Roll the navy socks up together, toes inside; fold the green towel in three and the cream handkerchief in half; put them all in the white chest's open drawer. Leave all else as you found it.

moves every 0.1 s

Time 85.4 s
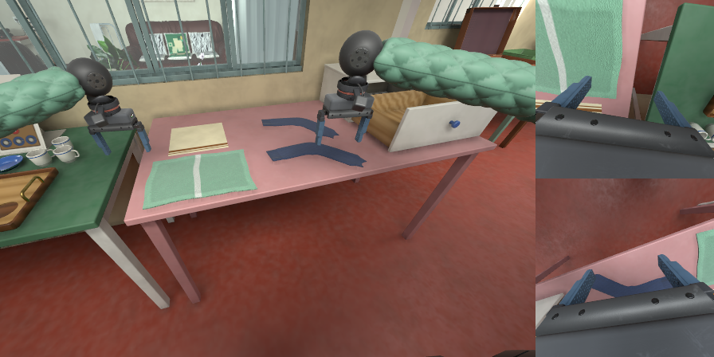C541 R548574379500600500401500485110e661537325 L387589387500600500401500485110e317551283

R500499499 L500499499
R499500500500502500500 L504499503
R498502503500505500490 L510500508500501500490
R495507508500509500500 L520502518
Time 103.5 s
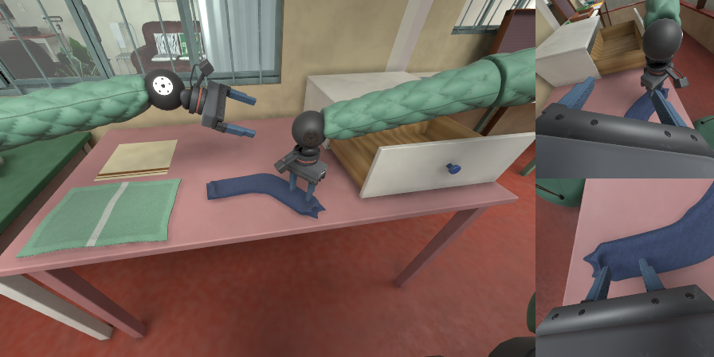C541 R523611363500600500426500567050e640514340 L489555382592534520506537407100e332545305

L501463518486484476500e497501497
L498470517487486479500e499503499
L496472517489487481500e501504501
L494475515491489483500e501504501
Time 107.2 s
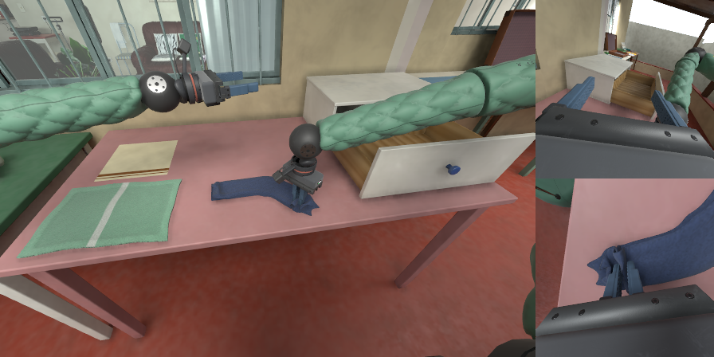C541 R522619362500600500426500568011e638518343 L485537395590500543543500410100e330541303

R501501499500500500494
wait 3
R500501499500500500490
R499501500
hold
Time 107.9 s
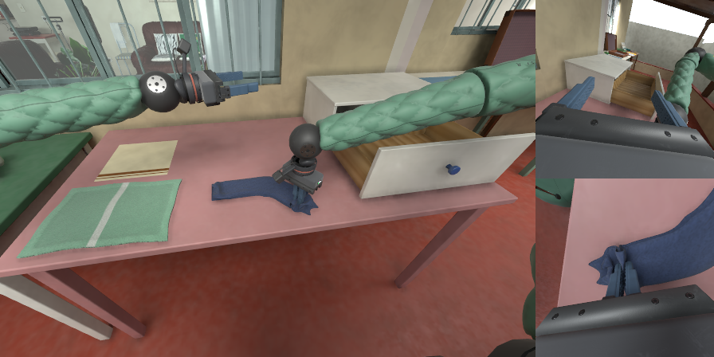C541 R522619362500600500426500567005e637518343 L485537395590500543543500410100e330541303

R498501501
hold
R498501501
hold
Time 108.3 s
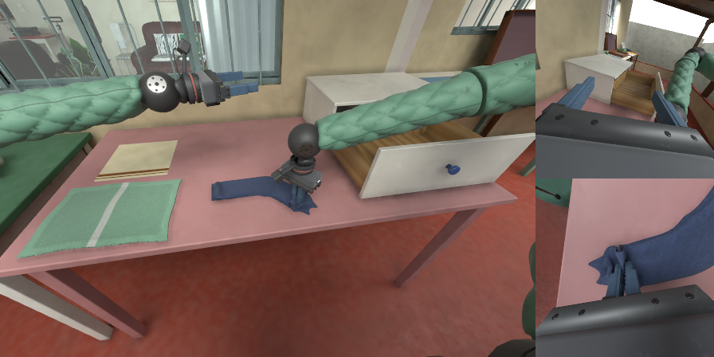C541 R521619363500600500426500567005e637518344 L485537395590500543543500410100e330541303

hold
hold
R499496500
R497488502e494495502
R494476504e495487500
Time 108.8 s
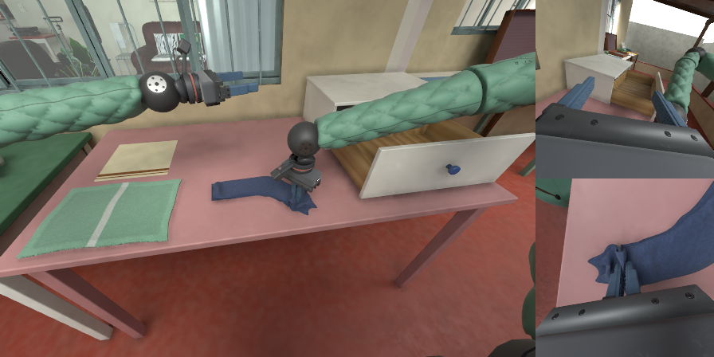C541 R520617363500600500426500568005e636517344 L485537395590500543543500410100e330541303

R492465506
R491454507
R490449510e492480498
R489447513500502500500e489478499
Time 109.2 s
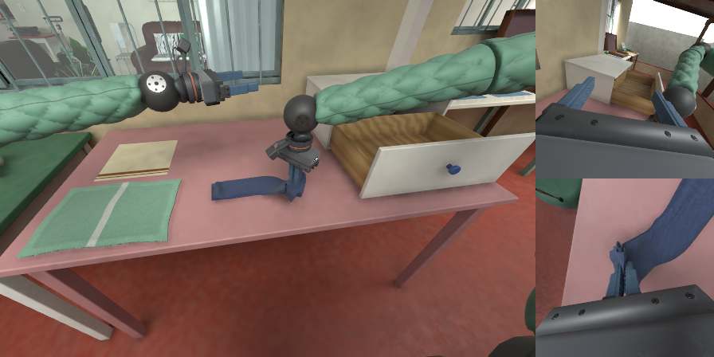C541 R517600367500600500426500568005e635508342 L485537394590500543543500410100e330541303

R488448516500504500500e488479500
R488448521500506500500e486480501
R489451523500507500500e485482502
R489452526500508500500e483483504
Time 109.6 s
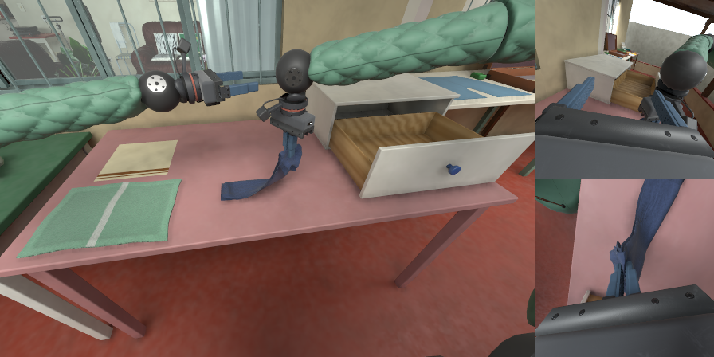C541 R512580375500600500431500573005e631499340 L485537395590500543543500410100e330541303

R489451528500509500500e482483504
R489452528500509500500e480484505
R489453527501509500500e479484505
R489451528501510500500e477483505
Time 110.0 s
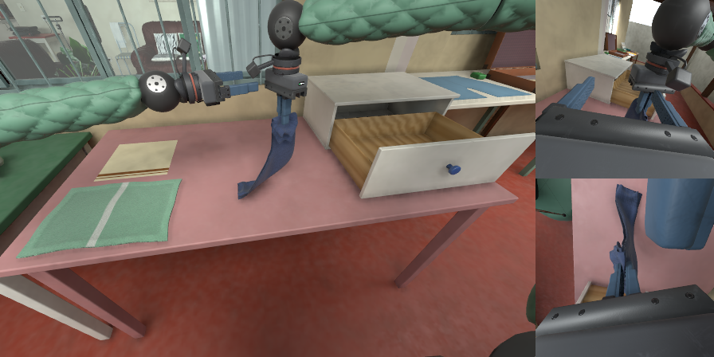C541 R507560387500600500441500581005e624491340 L485537394590500543543500410100e330541302

R489452527501510500500e476485506
R488454525500509500500e474485506 L501499498
R486459521500508500500
R481465513501507500500
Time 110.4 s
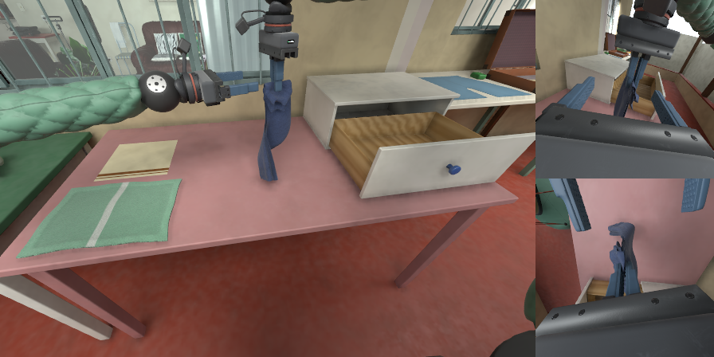C541 R502542398500600499452501588005e616483341 L485537394590500543543500410100e330541302

R476473504501505500500
R472482495500503500500
R469489489e470492509 L501498498500500500460
R472493487 L501498499500500500460
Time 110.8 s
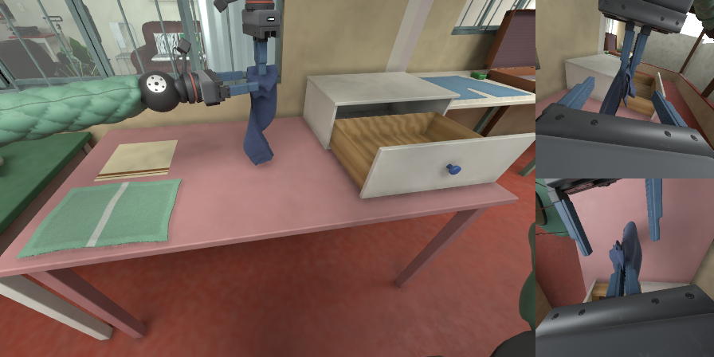C541 R491534397500600500456501590005e606478343 L485537394590500543543500410100e330541302

R477495488 L501498499500500500460
R485496491 L502499499500500500460
R493498494 L502499499500500500460
R499498497 L502499499500500500460
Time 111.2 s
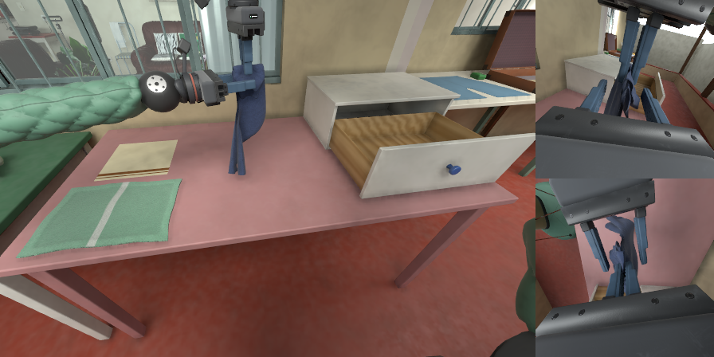C541 R484533394500600500456500590005e601476344 L486537394590500543543500410054e330541303

L502498498500500500460
R501498499501501500500 L502498498500500500467
hold
hold
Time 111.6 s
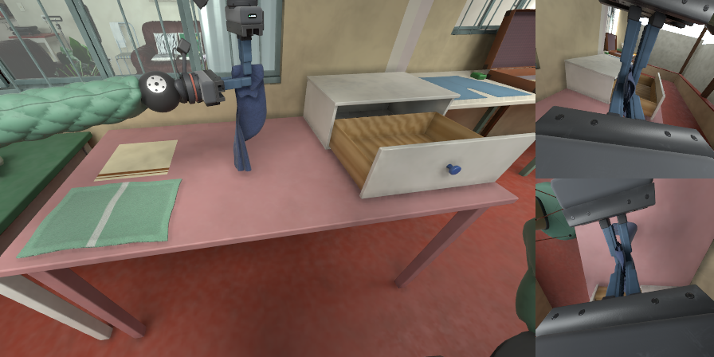C541 R484533393500600500457500590005e600476344 L485537394590500543543499410006e330541302

hold
hold
R501499499500500500510
R501499499500500500508
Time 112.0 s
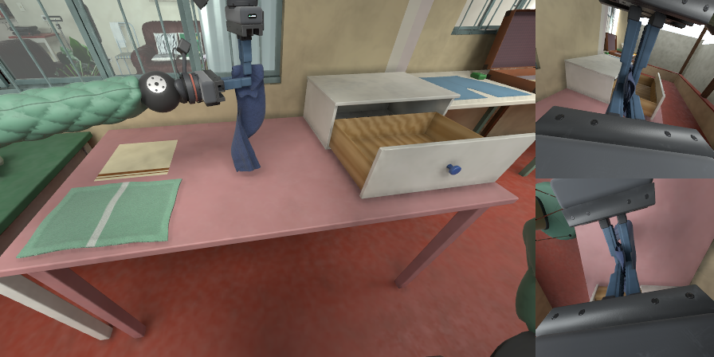C541 R484533393501600500457500590005e600476344 L485537394590500543543499410006e330541302

R501497499500500500530
R503493500
R506487502500500501540
R514478505500500501537
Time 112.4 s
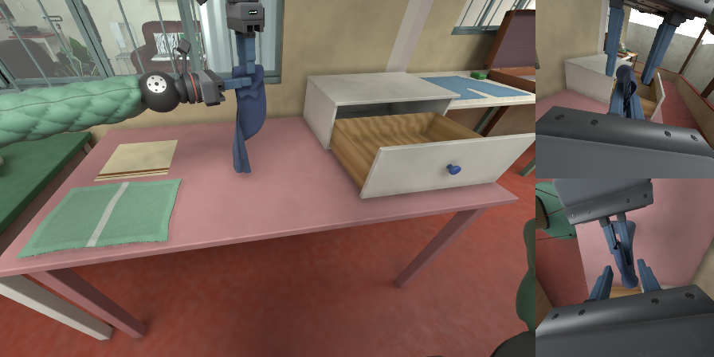C541 R484530394500600500457500590053e601476343 L486537394590500543543499410006e330541302

R521469508500500500540e506496495
R528464511500500500533e508495493
R531464513500500500519 L501498499502500501500
R526474510 L501500499511500506500
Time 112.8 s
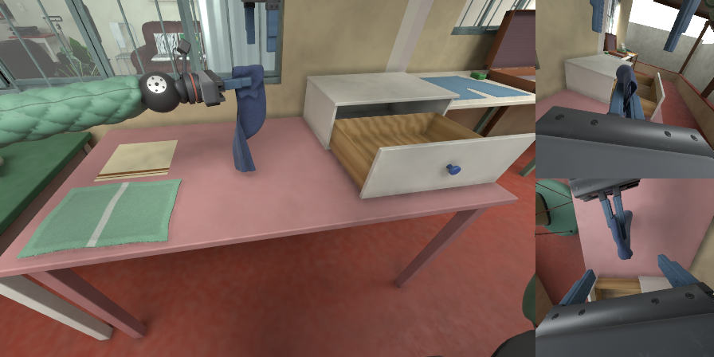C541 R494517399500600500457500590110e606473339 L486537394590500543543500410006e330541303

R519483508 L501502499522500512500
R510492504 L501504499536500520500
L501505499546501526500
L501505499552501530500
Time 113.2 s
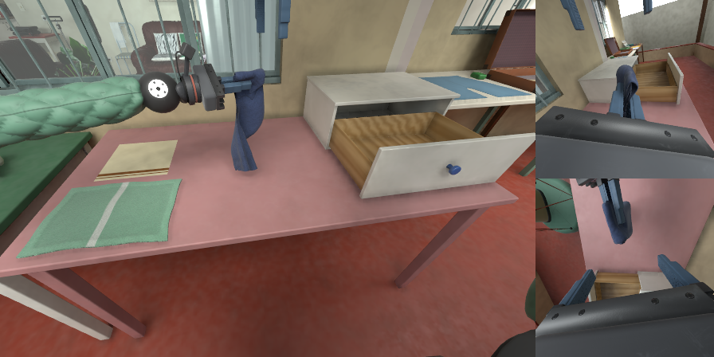C541 R499513401500600500457500590110e608473338 L485539394590503543536550421006e330541302

L500506500552501530500
L500505501552501530500e502510504
L500504502551502529500e503511505
L501501503550502528500e503506505
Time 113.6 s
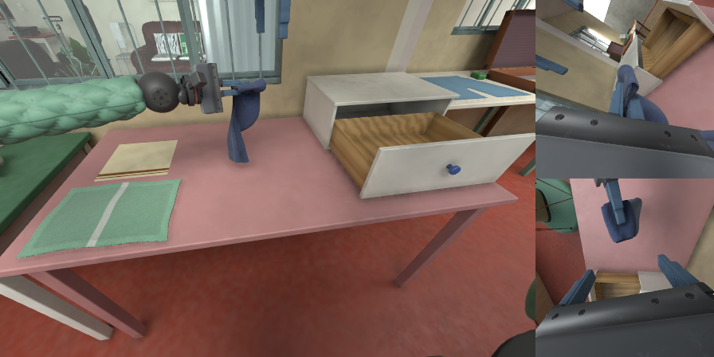C541 R499513401500600500457500590110e608473338 L484542396589508546502598479006e330540302

L501501503549502527500e505494505
L499500504549501527500e504489503
L498500504552501529500
L498500503552501530500
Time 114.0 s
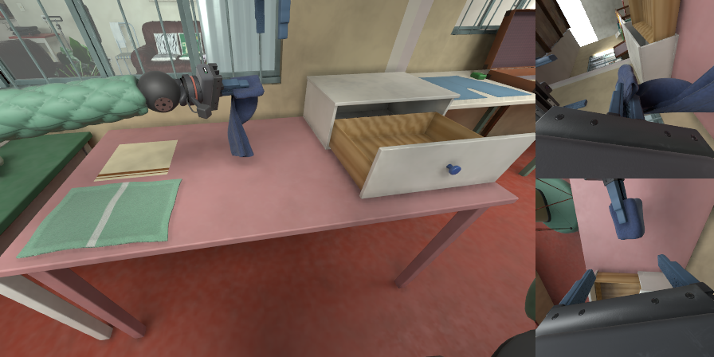C541 R499513401500600500457500590110e608473338 L483542398586509550464580548006e330538302

L498498504551502530500
L499495504552502530500
L500494503551502530500
L499494503552501531500
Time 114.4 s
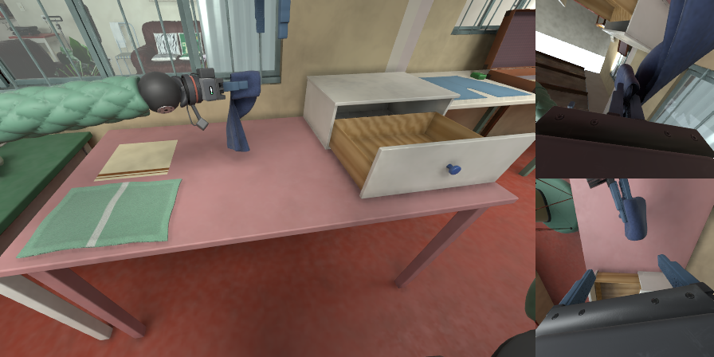C541 R499513401500600500457500590110e608473338 L482541400584507554446510583006e330538302

L499493502552501531500
L499493502552501530500
L500492501552501531500
L500492501551501531500
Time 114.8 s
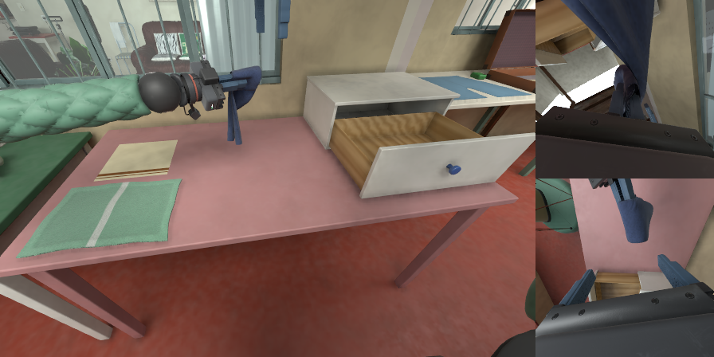C541 R499513401500600500457500590110e608473338 L481539401583503556460432561006e330538302

L501491499552501531500
L501491499552500531500
L501490499553499531500
L501491498551499530500
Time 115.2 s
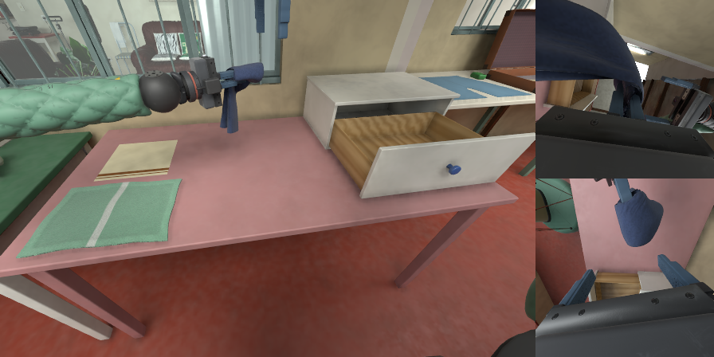C541 R499513401500600500457500590110e608473338 L481536402583498556501400495006e330537302

L502491497552499530500
L502491496552498530500
L503492496552498530500
L503493495551497530500
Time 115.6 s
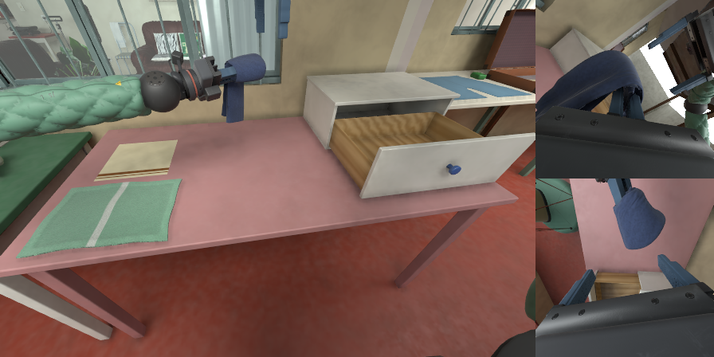C541 R499513401500600500457500590110e608473338 L482533401583493555539438432006e330537302

L503494495551497529500
L504493494553497530500e501505503
L504494493553497530500e501505503
L505494492552497530500e502507504
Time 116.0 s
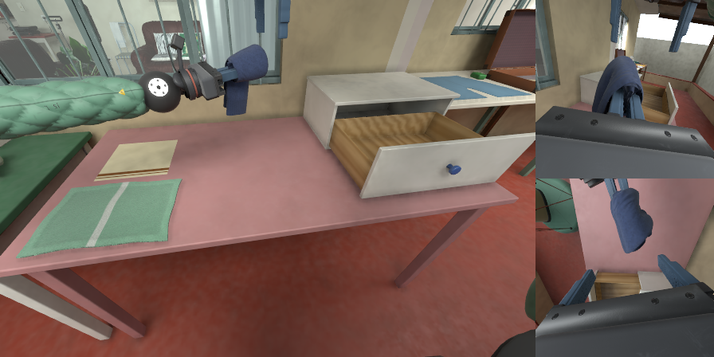C541 R499513401500600500457500590110e608473338 L483531399585489552553518417006e330535302

L505497492552496529500e503510505
L506497492553497529500e503508505
L507498491552497529500e502504504
L507500492552497529500e504500505
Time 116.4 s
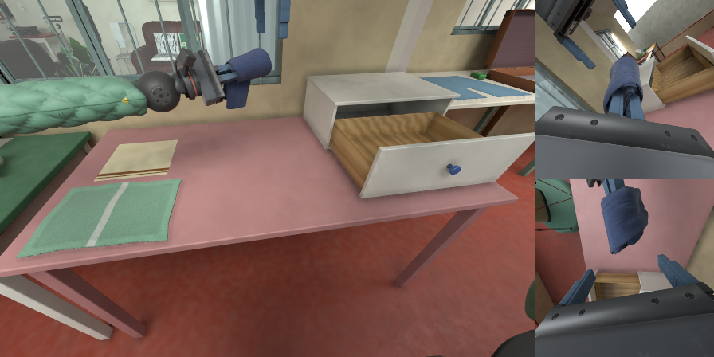C541 R499513401500600500457500590110e608473338 L484530396588488547533586460006e330534302

L507503492552497529500e503497504
L506505492552497529500e504497504
L505504493553497528500e503494503
L505503494553497527500e502497503
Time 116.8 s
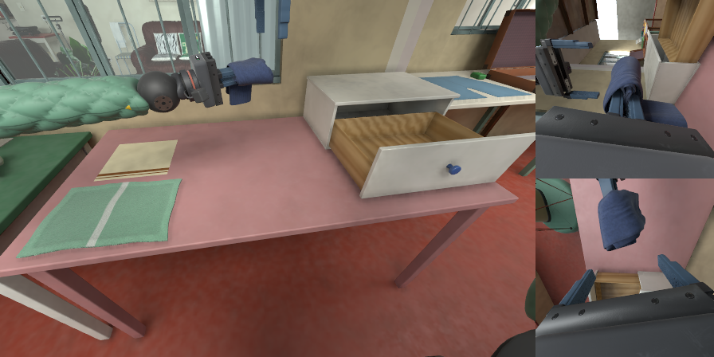C541 R499513401500600500457500590110e608473338 L485532394590491543494595532006e330534302

L505501494554497527500e503498504
L505500493554498525500e504502505
L505498493555498524500e504503505
L504498494553498522500
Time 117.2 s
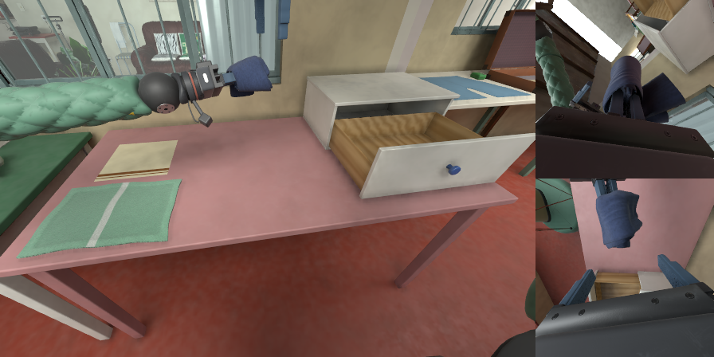C541 R499514401500600500457500590110e608473338 L487533392591492540466538586006e330537302

L503497494551498521500
L502497495551498520500
L502498495553497520500
L501498496549497519500
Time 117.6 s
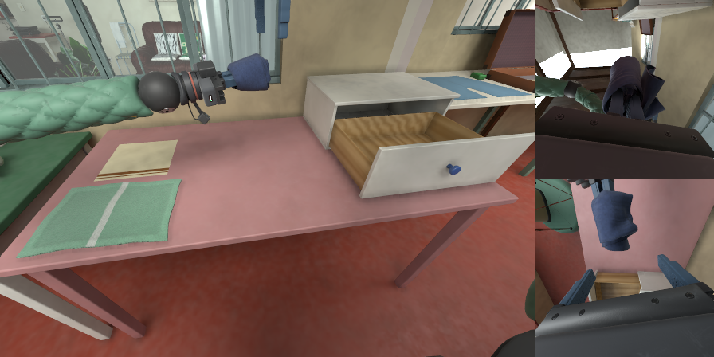C541 R499513401500600500457500590110e608473338 L487532391593491537463461584006e330540303

L501498496540498515500
L501497497525499509500
L501498498512499504500
hold
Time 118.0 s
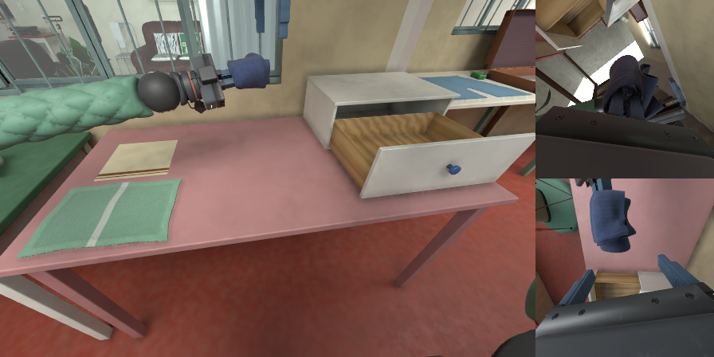C541 R499513401500600500457500590110e608473338 L487532390593491535470427561006e330543303

hold
hold
hold
R502498499 L501499499501500501500
hold
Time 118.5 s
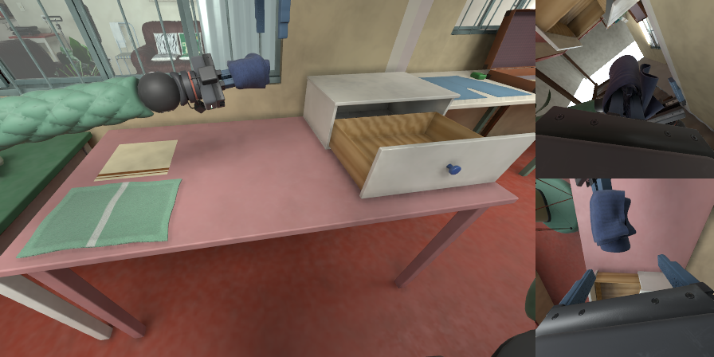C541 R499513401500600500457500590110e608473338 L487532390593491535470426561006e330543303

hold
hold
hold
R498501496498502500500
R495504492496503499500
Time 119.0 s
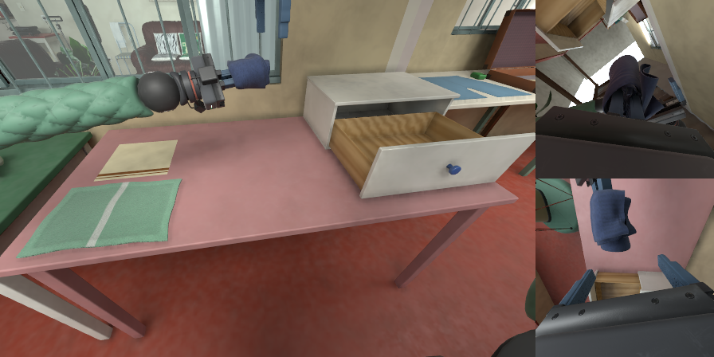C541 R499513401500600499457501590110e608473338 L487532390593491535470426560006e330542303

R490508488493504497500
R487512485491505496500 L501499500
R487519484491505496500e480505513
R490524485493504497500e485507512
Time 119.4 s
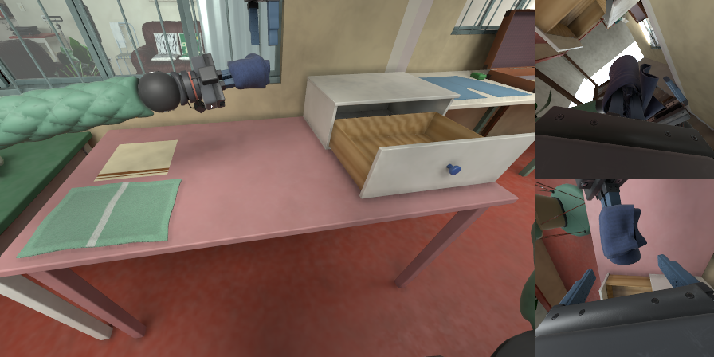C541 R494519395505599488464513592110e602474341 L487532390593491535470426561006e330542303

R496527488496502499500e493511511
R500530491498501500500e499514511 L502498498
R502531493e501515510
R502529493500500500460e500514510
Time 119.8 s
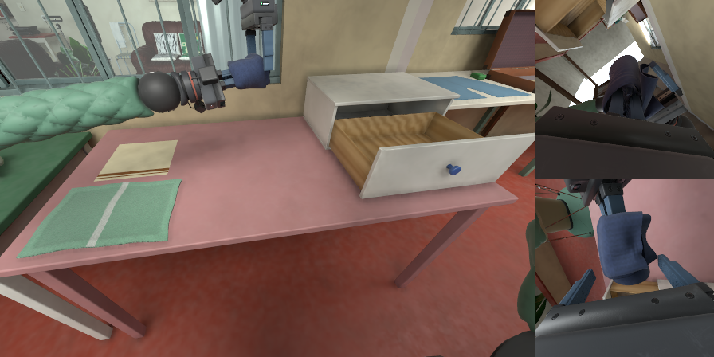C541 R493532392506598484466517592110e603477343 L487532390593491535470426560006e330542303

R501523494500500500460e499512509
R501515496500500500460
R501508497500500500460
R501501498500500500463
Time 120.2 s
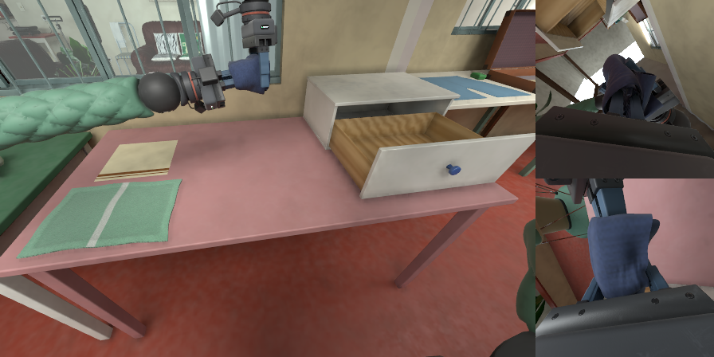C541 R493539390506598484466518592048e604479344 L487533390593491535470426561006e330542303

hold
R501498498500500501490
R501499499500500501490
R500499498500500500490
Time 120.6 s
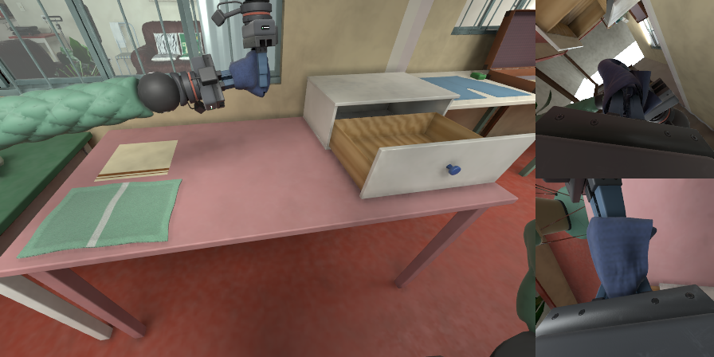C541 R493539390505599484466517593027e605480344 L487533390593491535470426561007e330542303

R500499498500499500490
R500498498499499500490
R500498498499500500490
R500498498499500500490
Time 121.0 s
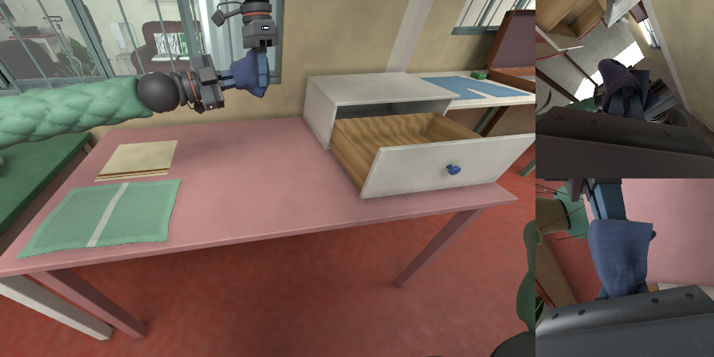C541 R493540391506599484466517592021e604480344 L487533390593491535470427561007e330542302

R500498498499500500490
R500498497499500500490
hold
hold
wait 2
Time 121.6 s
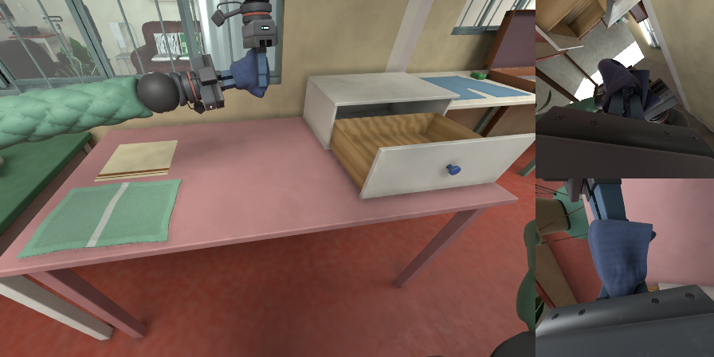C541 R493540391505599484466517593020e604480344 L487533390593491535470427561007e330542302

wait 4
L502498500501500500510
L502498500501500500507
hold
R500499498500499500491
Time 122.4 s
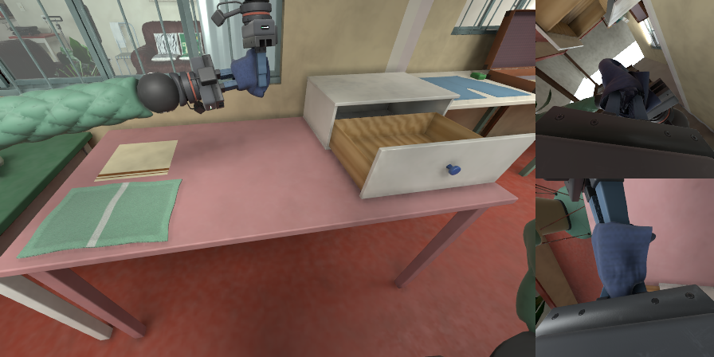C541 R493539390506599484466517593017e604480344 L487533390593491535470427561014e330542302

R500499498500499500491
R500499498499500500492
R501498498
R503498499 L502498500
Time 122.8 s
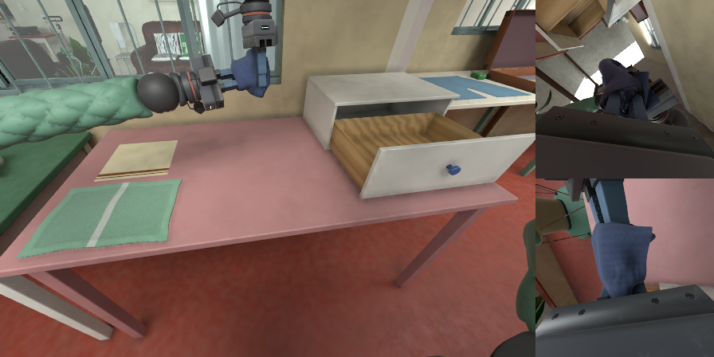C541 R493539391506598484466517592017e604480345 L487533390593491535470427561014e330542302

R508498501
R515497503 L501498499
R522497506500500500500
R528496508e513507498 L500498499501499500497
